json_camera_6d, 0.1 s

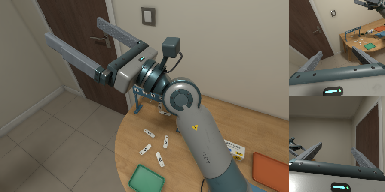R -139 -143 305, -83 -55 8, 45 -58 68, 128. L -604 39 277, 58 -17 80, 74 51 -43, 128. Camera 692, -5 -70 -71
{"right": {"position": [-0.139, -0.143, 0.305], "rotation": [0.325, -0.598, -0.733, 0.450, -0.584, 0.676], "gripper": 0.128}, "left": {"position": [-0.604, 0.039, 0.277], "rotation": [0.337, -0.842, -0.421, 0.744, 0.512, -0.428], "gripper": 0.128}}

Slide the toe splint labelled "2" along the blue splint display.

{"right": {"position": [-0.116, -0.167, 0.335], "rotation": [0.448, -0.456, -0.769, 0.583, -0.504, 0.637], "gripper": 0.128}, "left": {"position": [-0.604, 0.039, 0.277], "rotation": [0.337, -0.841, -0.422, 0.744, 0.513, -0.428], "gripper": 0.128}}
